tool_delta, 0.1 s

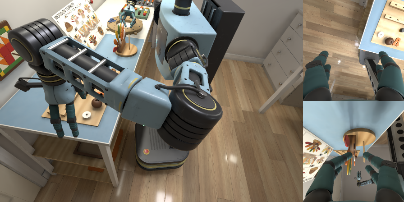R -137 551 1212, -15 57 -81, 99 2 -17, 23, tips 19 -10 131, 19 30 131, -19 38 131, -19 -38 131. L -195 395 281, 0 100 0, -11 0 99, 112, tips 19 66 131, 19 -66 131, -19 -66 131, -19 66 131. Base. Camera 1468, 6 75 65, 100 -8 0

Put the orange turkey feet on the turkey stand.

R500500497500500500501t500499499i500500500m500500500r500500500 L500500500 B500500500
